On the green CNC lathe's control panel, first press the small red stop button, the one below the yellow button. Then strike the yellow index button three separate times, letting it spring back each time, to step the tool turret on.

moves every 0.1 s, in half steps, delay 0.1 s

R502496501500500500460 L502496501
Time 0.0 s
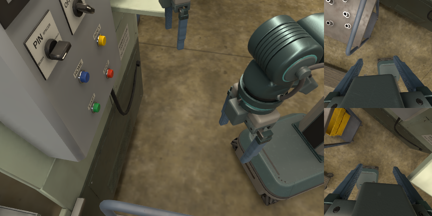C557 R508616384499600500466500594080e533553392 L538616303500600500466500594080e561553312

R497496497499502504460
R488496491499508512460
R478494482499512520500
R469490477499516527500
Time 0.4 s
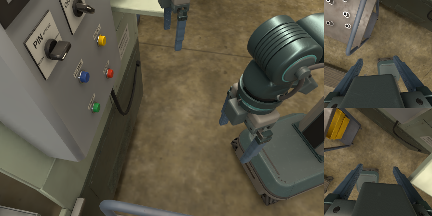C557 R505616382492600500471498596066e535553391 L538616303500600500466500594080e561553312

R465486474498518531460
R463484474496518530460
R463480474494518530463
R463476476494518531500
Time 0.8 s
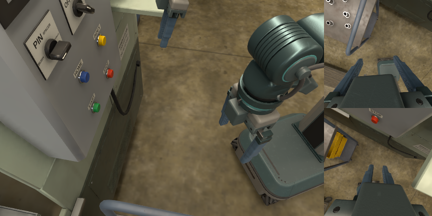C557 R498614377474596500482495598016e538553387 L538616303500600500466500594080e561553312

R465472474494518531500
R465468474494518531500
R467470477493516527500
R474472481492512523500
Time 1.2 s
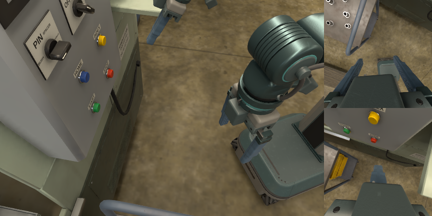C557 R490608371451587501498498600000e543553381 L538616303500600500466500594080e561553312

R485480488494508515500
R495488497
hold
hold
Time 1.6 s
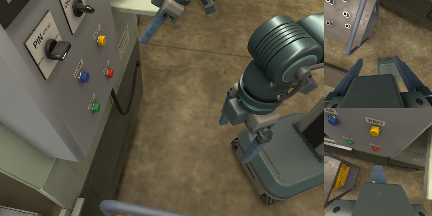C557 R487606370446584500501500600000e544553380 L538616303500600500466500594080e561553312

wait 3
R502504501e499508498 L502504501e498508499
R502518501e499522498 L502518501e498522499
R502532501e499536498 L502534501e498536499
R502544501e496544499 L502546501e500544500
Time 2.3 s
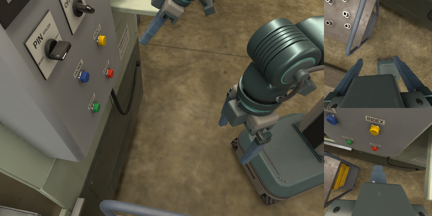C557 R487608370446584500501500600000e544555380 L538618303500600500466500594080e561555312

R502554501e490546497 L501556502e500546500
R501554502e492546500 L503554503e500546500
R501550502e494546498 L503554503e500546500
R504550501e498546499 L502554501e498546499
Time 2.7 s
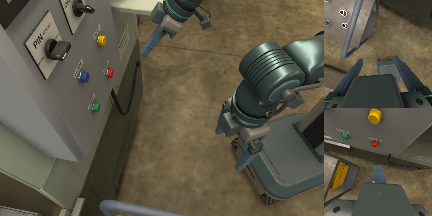C557 R487620370447585500501500600000e543568380 L538629303500600501466500594080e562568312

R504550501e499546498 L502554501e498546499
R502548501e499546498 L502554501e498546499
R502548501e499546498 L502554501e498546499
R502548501e499546498 L502554501e498546499
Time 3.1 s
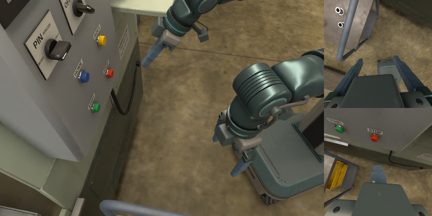C557 R487630370447585500501500600000e544578380 L538639303500600500466500594080e561578312

R502544501e501546498 L502548501e498546499
R502534501e506542500 L502538501e498542499
R502516501e504526499 L502520501e498526499
hold
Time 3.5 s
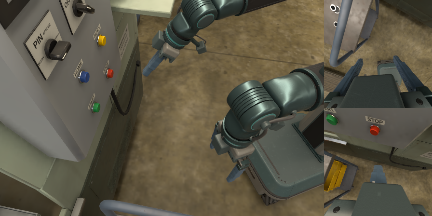C557 R487638370446584500501500600000e544585380 L538648303500600500466500594080e561585312

hold
R481490493501504504500
R456486485502510509500
R439482480501514513500
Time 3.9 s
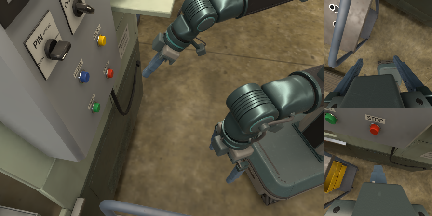C557 R485638369444583502503500600000e541586377 L538648303500600500466500594080e561586312

R432480482500516515500
R435478487500516515500
R442480493501512513500
R457486499502508509500
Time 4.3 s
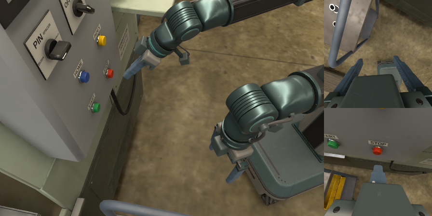C557 R472635365438578508513500599000e534586371 L538649303500600500466500594080e561586312

R467492506
R473494508
R471496507
R464496509
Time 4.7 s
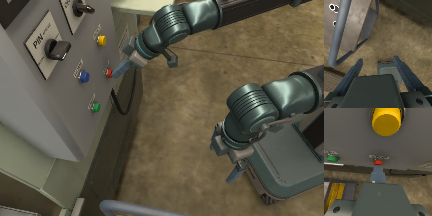C557 R465634365437577511517500599000e527586369 L538648302500600500466500594080e562586312

R461496508
R461496508
hold
R460496510
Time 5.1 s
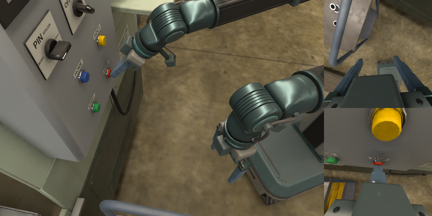C557 R465634365438578511517500599000e525586369 L539648302500600501466499594080e561586312

hold
R464496509
R491496504
R519494499
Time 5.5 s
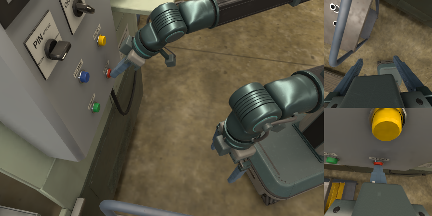C557 R465634365437577511517500599000e526586369 L538648302500600501466500594080e561586312

R532480498502498515500
R538462497504500524500
R534442496504500534500
R523430498506500539500
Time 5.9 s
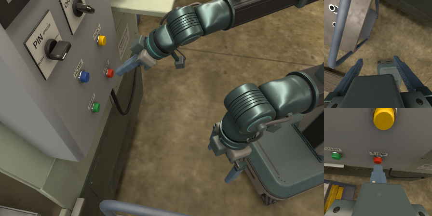C557 R471628365426567512517500599000e539586369 L538649303500600500466500594080e561586312

R510426501506500541500
R502422501506500541500
R493418504506500541500
R486418505506500539500
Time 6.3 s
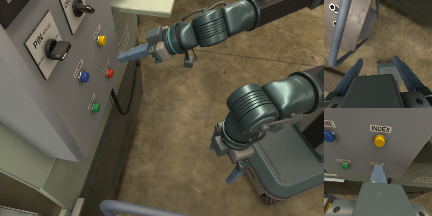C557 R472613364411543515516500599000e550586368 L538649302500600500466500594080e561586312

R482436506505500530500
R478458505503500519500
R472476505
R469488507
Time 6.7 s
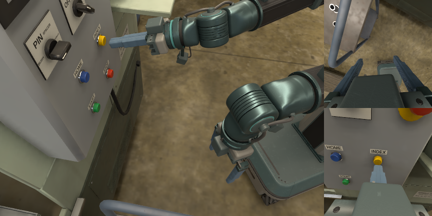C557 R467604365405529515516500599000e548586368 L538649303500600500466500594080e561586312

R471494507
R473496508
R467496508
R463496509
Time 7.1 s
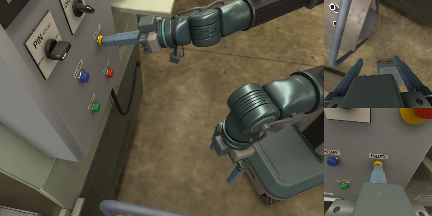C557 R464604366406529515516500599000e545586368 L539648302500600501466500594080e561586312

R482496506501500502500
R504496501
R519496499
R523496500 L501498502
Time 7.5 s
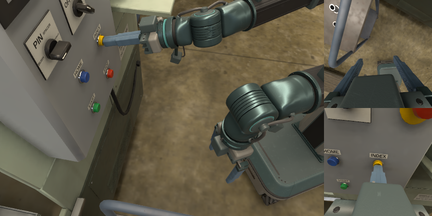C557 R465604365405528516516500599000e547586368 L537649303500600501466500594080e561586312

R506496502 L506496502
R486494505
R474496506
R472496505
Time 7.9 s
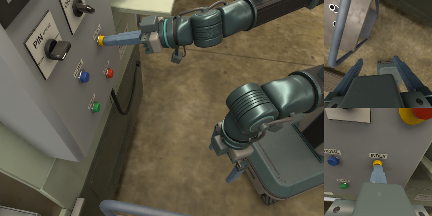C557 R464604366405528516516500599000e545586368 L538648303500600500466500594080e561586312

R467496506
R463496507
R483496504 L496500501
R504496499
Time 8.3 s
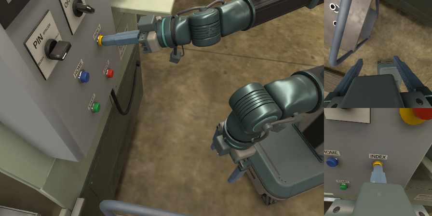C557 R464604366406529516517500599000e545586368 L539648302500600501466500594080e561586312

R519496499
R521496497
R506496500
R487496503 L506496502
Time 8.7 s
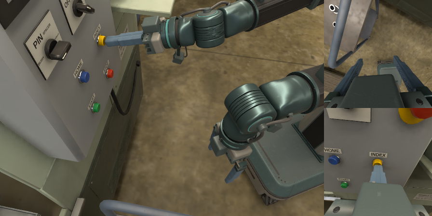C557 R466604365405528516516500599000e548586368 L537649303500600501466500594080e561586312

R473496508
R471496507
R467496508
R463496507
